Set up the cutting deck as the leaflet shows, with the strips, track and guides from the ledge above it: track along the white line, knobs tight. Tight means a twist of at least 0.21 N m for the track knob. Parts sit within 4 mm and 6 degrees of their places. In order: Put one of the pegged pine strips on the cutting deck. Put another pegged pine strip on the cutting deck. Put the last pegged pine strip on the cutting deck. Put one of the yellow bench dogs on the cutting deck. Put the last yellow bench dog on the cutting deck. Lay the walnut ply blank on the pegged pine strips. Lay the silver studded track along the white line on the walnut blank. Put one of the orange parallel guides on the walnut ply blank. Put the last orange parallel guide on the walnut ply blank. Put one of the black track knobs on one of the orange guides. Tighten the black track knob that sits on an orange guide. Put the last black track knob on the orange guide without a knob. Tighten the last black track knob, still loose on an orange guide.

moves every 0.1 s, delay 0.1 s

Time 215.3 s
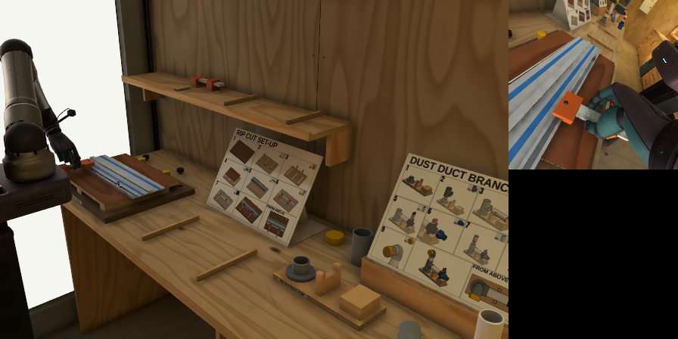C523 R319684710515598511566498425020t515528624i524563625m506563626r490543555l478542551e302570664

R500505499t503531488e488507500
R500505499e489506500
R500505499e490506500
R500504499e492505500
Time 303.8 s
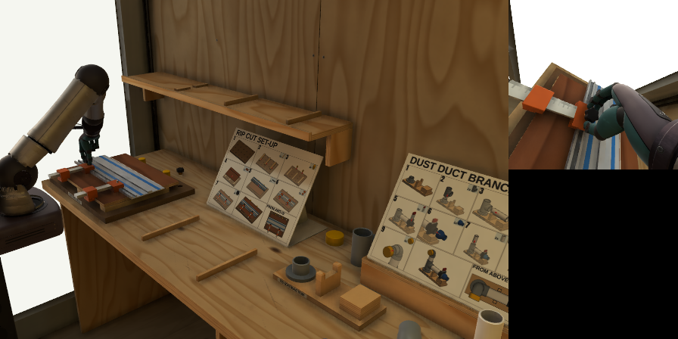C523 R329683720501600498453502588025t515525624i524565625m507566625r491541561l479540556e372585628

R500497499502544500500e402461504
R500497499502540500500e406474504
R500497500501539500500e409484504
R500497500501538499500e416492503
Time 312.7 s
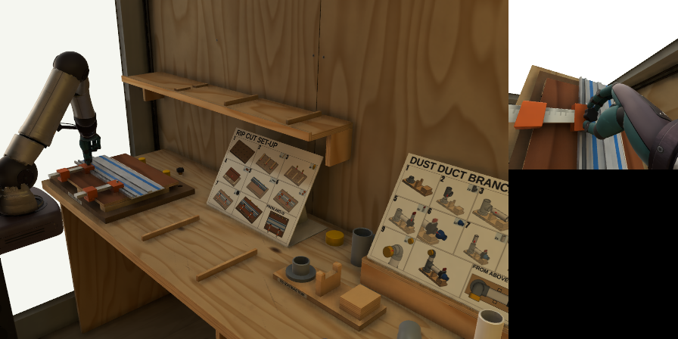C523 R330683720500600499472501596026t516525625i524566625m507566626r490541562l479540556e358575628

Rt500501500i500499500m500499500
Rt500499500i500501500m500501500
Rt500497500i500503500m500503500
Rt500495500i500506500m500505500
Rt500494500i500507500m500507500r500500502l500500502
Rt499497500
Rr500499503
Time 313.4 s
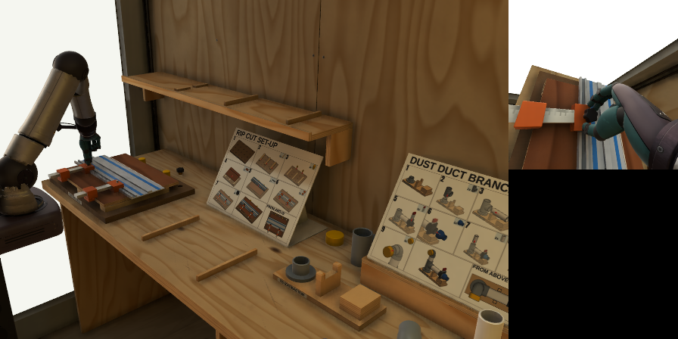C523 R330683720500600499472501596036t516520625i524571625m507571626r490541562l479540556e357575628

Rr500500502l500500502
Rr500500502
Rr500500501
Rl500499501
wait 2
R501498498l501500500
R501497497t500508499i500494500m500493499
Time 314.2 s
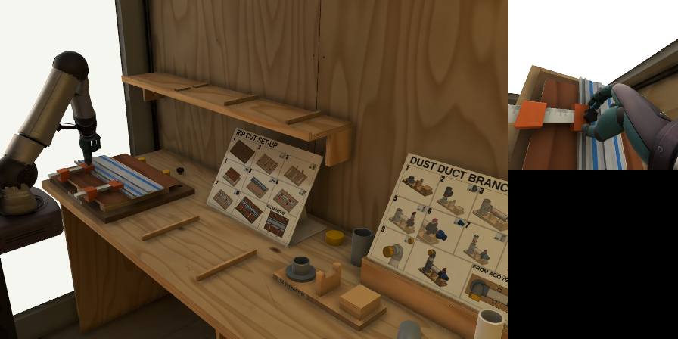C523 R330683720500600499472501596040t515519625i524574625m507574626r490540566l478539560e357575628

Rt500514499i500488500m500487499
Ri500488500m500487500
Rt500504499i499499499m499499499
Rt501515495i498495497m499494496r500500498l500500498
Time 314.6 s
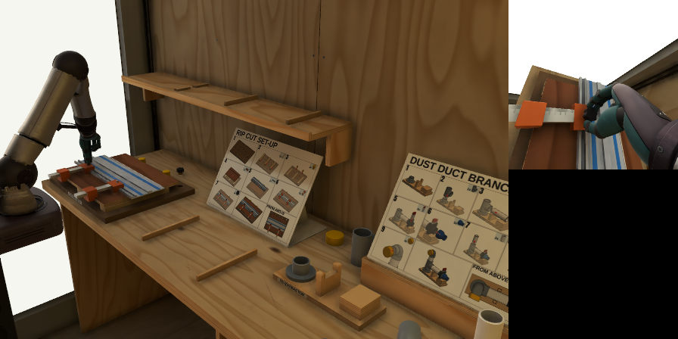C523 R330682720500600499472501596025t515526625i524566626m507566626r490540566l479539559e357574628

Rt503528490i498489496m499489494r500500497
R500499498500501500500t503531487i498485495m499485493l500500497
R500499499500508500500t503531487i498484495m499484493r500500497
R499499499500515500500t503528490i498485496m500485495r500500497l501501498
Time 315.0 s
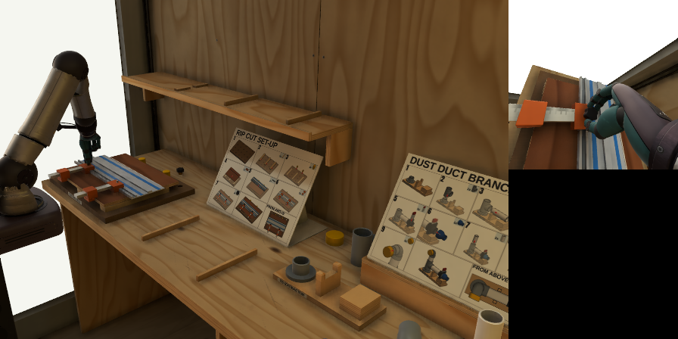C523 R330682719500600499473501596022t515530624i524567625m506567624r490540563l479540557e357574628

R499499499500521500500t502521493i498488497m500489496l501501498
R499499499500524500500t503524491i498487496m500487495r500500497l501501498
R499500499500526500500t505528489i498486495m500486494l500500498
R500499499501525500500t506531487i498485495m500484493r500501497l500500498
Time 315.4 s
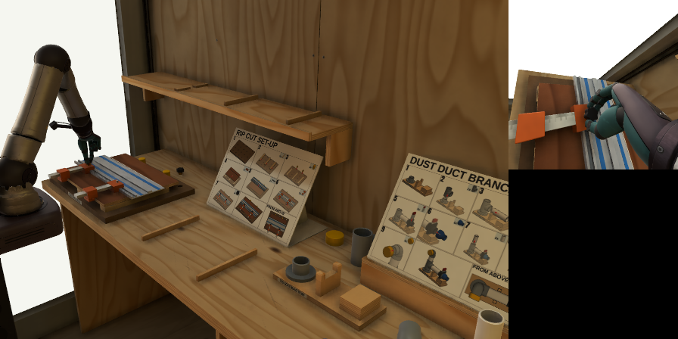C523 R330682719500600499494501600022t513529624i524566625m506566625r490540560l479541554e344570629

R500499499501518500500i497485495l500500498
Rt508531487
Rr499501498l500501498
R500499499500502499500
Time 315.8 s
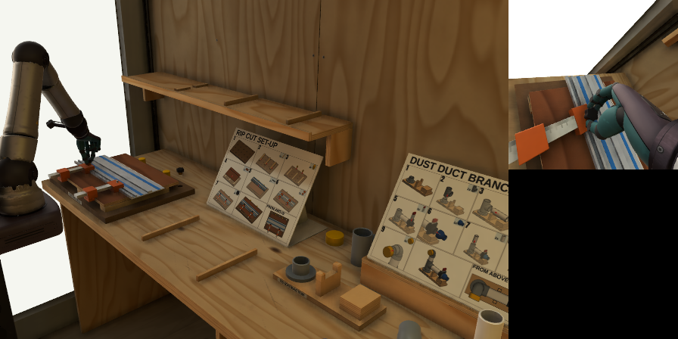C523 R329682719499600500512501599021t512529624i524565625m506566625r490541557l479541552e328567630

hold
Rt508531487r500502499
hold
hold
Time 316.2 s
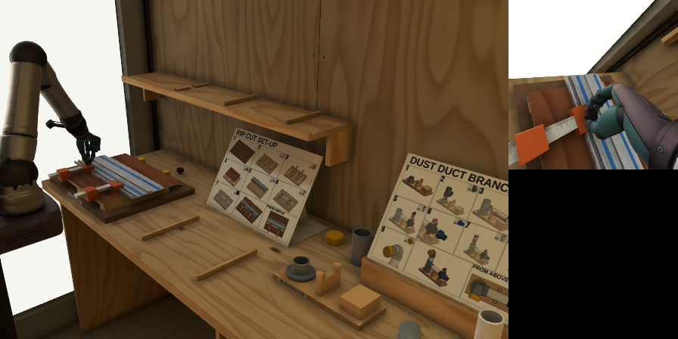C523 R329682719500600499513501599021t512529624i524565625m506566625r490543556l478542551e326567630

hold
hold
hold
Rt509532487
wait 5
Rt510532487
hold
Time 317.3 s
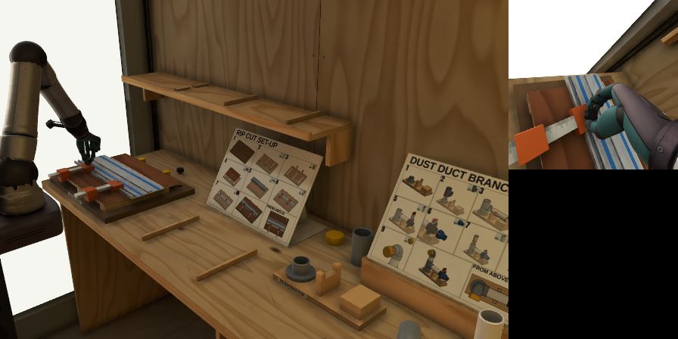C523 R330682719500600499513501599022t513529624i524565625m506566625r490543555l478542551e326567630

hold
Rt505517495i499492498m499492497
Rt499500500i500499500m500499500
R500499499t499498500i500502500m500502500
Rt500496500i500504500m501504500
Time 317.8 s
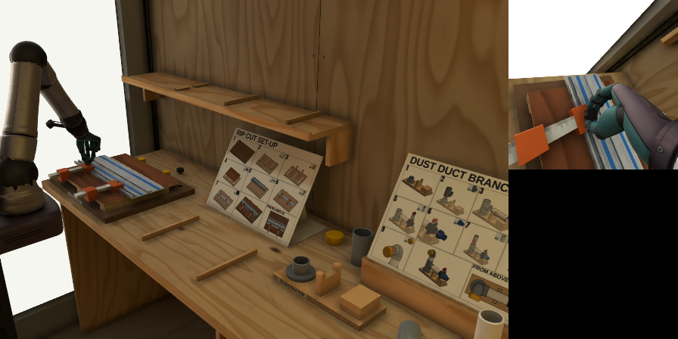C523 R329682720500600499513501599024t513527624i524566625m506567625r490543555l478542551e326567630

Rt501493500i500507500m500507500r500499502l500499501
Rt502493500i499507500m500507500r500496503l500498505
Rt502496500i499503500m500502500r500499505l500499504
Rr500499504l501498504
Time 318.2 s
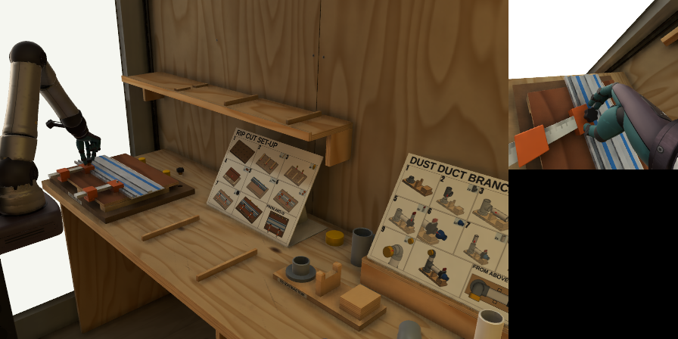C523 R330682720500600499514501599038t514520624i524573625m506574625r490541558l478540553e326567630

Rt501501500r500500506l501499504
Rr500499505l501499504
Rr500500504
Rr500500502
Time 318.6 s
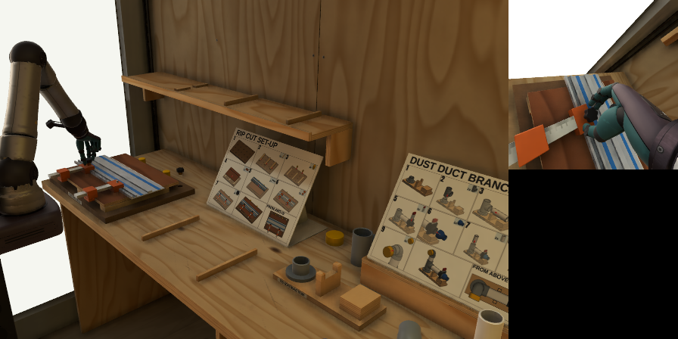C523 R330682720500600499514501599037t515521624i523573625m506573625r490540565l479539559e326567630

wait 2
R500499499l500500501
R501498499t500505500i500495500m500495500
Rt500511500i500489500m500489500
Rt500511500i500489500m500489500
R500499499t500503500i500499500m500499500
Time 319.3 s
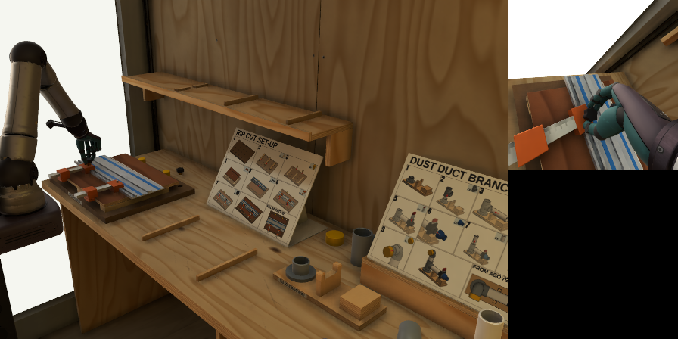C523 R330682720500600499514501599025t515526624i524567625m507567625r490540566l479539560e326567630

Rt501514495i499496498m499496497r500500498l500501498
Rt503527490i498490496m499490494r500500497l501500497
R500499499500501500500t504531487i498486495m499486493l501500497
R500499500500508500500m500487494r500500497l501501497
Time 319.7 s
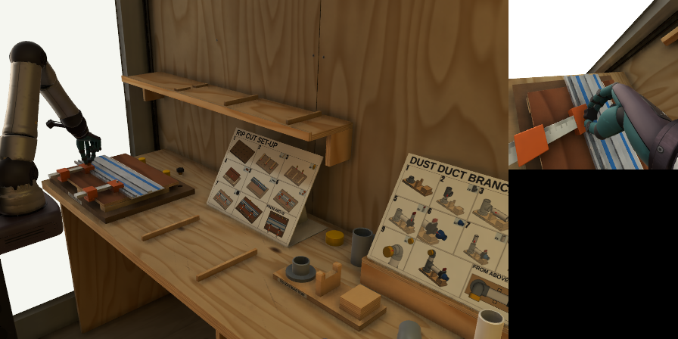C523 R330682719500600499514501599022t515529624i524566625m506566624r490540563l479539557e326567630

R500499500500515500500t504531488i498484495m500485494r500500497l501500497
R499499500500521500500l500500498
R498499500500524500500r500500497l500500498
R499499500500526500500
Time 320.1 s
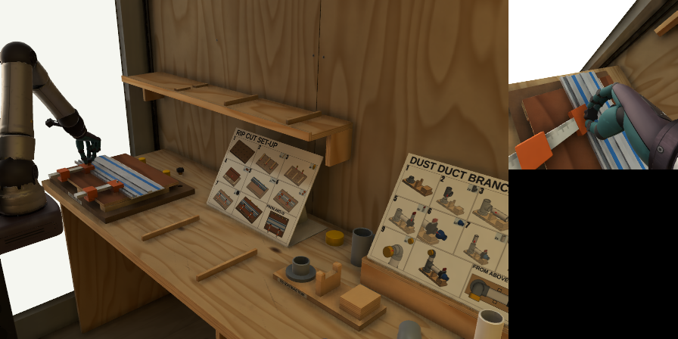C523 R330682720500600499528501596022t512529624i524565625m507566624r490540561l479539555e318568630

R499499500501525500500t508531487m499484494r500501497l500501498
R499499500501519499500
hold
Rt511531487r499501499l500501499
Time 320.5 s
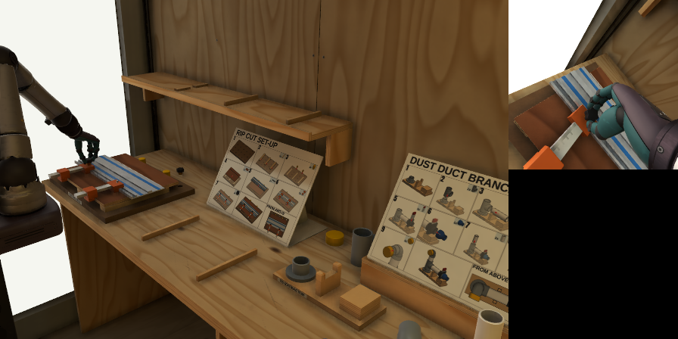C523 R329682720500600500551500586021t510529623i524564625m507567625r491541558l479540552e304571631

hold
Rt513531487l500501499
Rr500501499l500501499
hold
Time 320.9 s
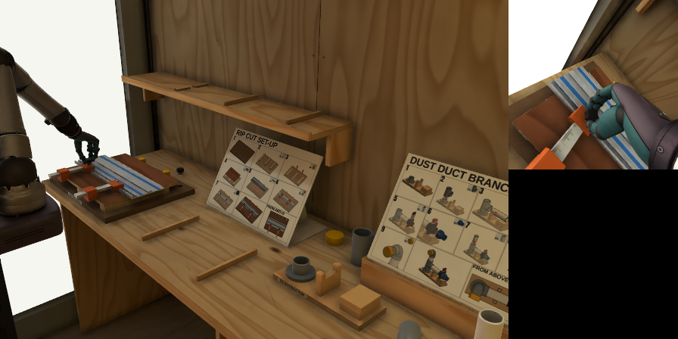C523 R329682720500600500553500585021t511529623i524564625m507567625r490542557l478542551e301571631

hold
Rt513532487r500501499
hold
hold
Rt514532487
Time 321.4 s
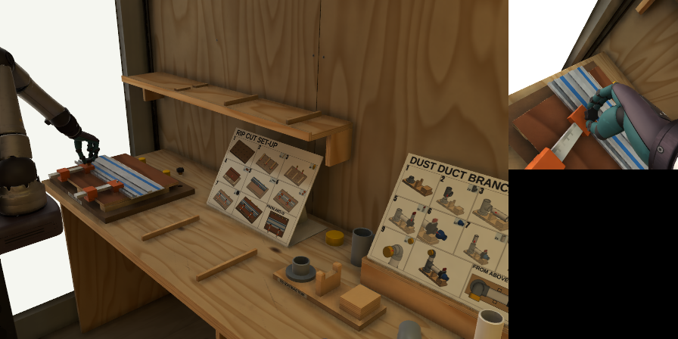C523 R329682720500600500553500585021t511529624i524564625m507566625r490543556l478542551e301571631

hold
hold
hold
R499499500
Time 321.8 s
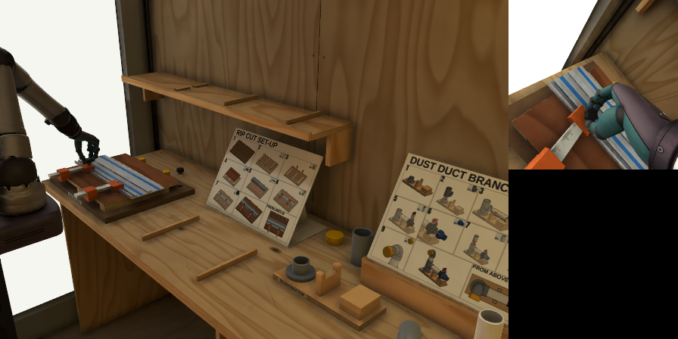C523 R329682720500600500553500585022t512529624i524565625m507566625r490543556l478542551e301571631

Rt514532486
hold
hold
Rt510524491i497489496m499488495
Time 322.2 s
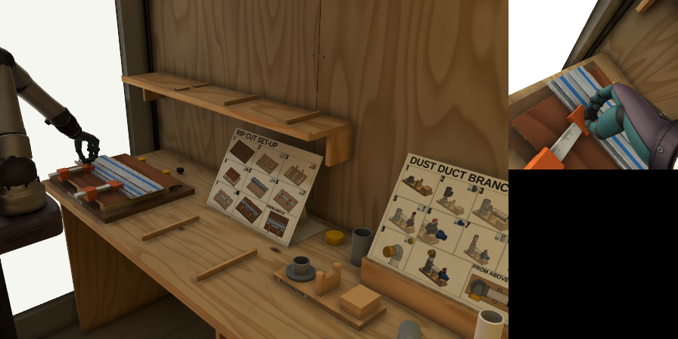C523 R329682720500600500552500585022t514529624i524565625m507566625r490543556l478542551e301571631

Rt503508498i499496499m500496499
Rt500499500i500501500m500501500
Rt500497500i501503500m500503500
Rt501496500i500505500m500505500
Rt502493500i500508500m500507500r500498504l500498504
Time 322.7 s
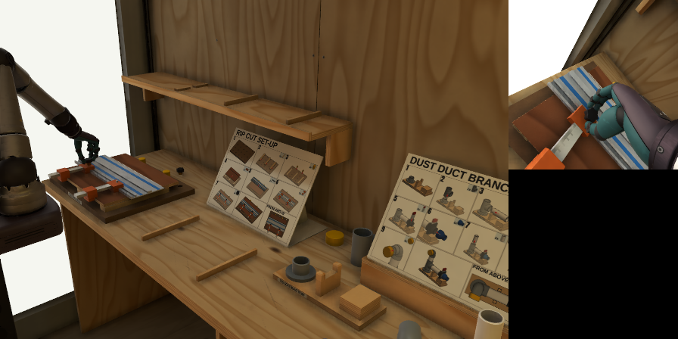C523 R329682720500600500553500585027t513526624i524567625m506569625r490543556l478542551e301571631

Ri499505500l500499503
Rt501497500m500501500r500498507l501498506
Rl500500503
Rr500500504l500500503
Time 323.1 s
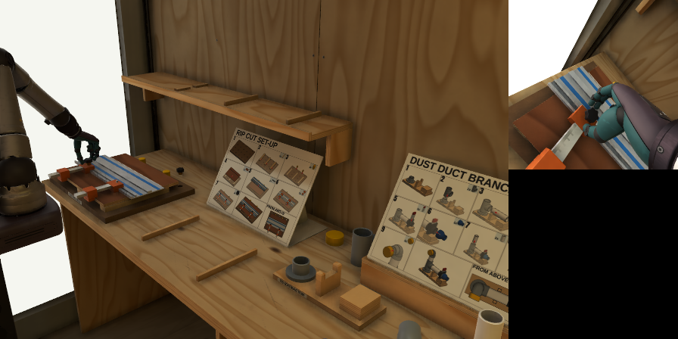C523 R329682720500600500553500585038t514520624i524573625m507573625r490540562l478540556e301571631

Rr500500502l500500502
Rr500500502
Rr500500502
Rl501500501
hold
Rl500499501
R502499498l500499501
R503500498t501505500i500495500m500495500
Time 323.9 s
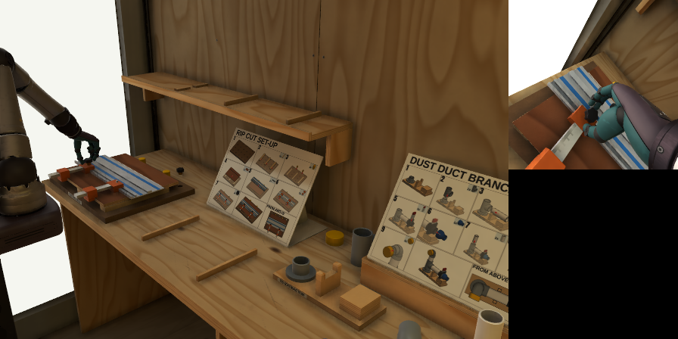C523 R329682720500600500553500585038t514520624i524573625m507573625r490541566l479540559e301571631

Rt501511500i500489500m500489500
Rm500489500
Rt500509500i500496500m500495500
Rt500505499m500498499
